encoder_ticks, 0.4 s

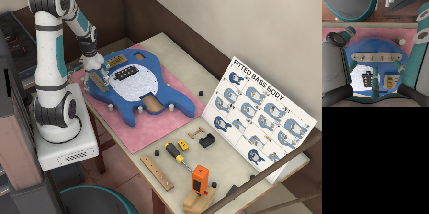R joints -62 18 129 0 32 10, 245 358 74, 0 0 -100, 61 79 0, 109, tips 0 -80 147, 111 -36 130, 36 50 147, -27 36 147, -59 -19 147. Torso joints 665. Base. Camera 107 -1004 1354, 21 64 -74, 94 -33 -2
1337,2257,3516,2051,2414,2160,109,0,-80,147,111,-36,130,36,50,147,-27,36,147,-59,-19,147,665,0,0,2048

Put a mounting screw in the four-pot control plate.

1462,2187,3571,2048,2430,2096,108,0,-79,147,111,-37,129,36,50,147,-26,36,147,-58,-19,147,665,0,0,2048
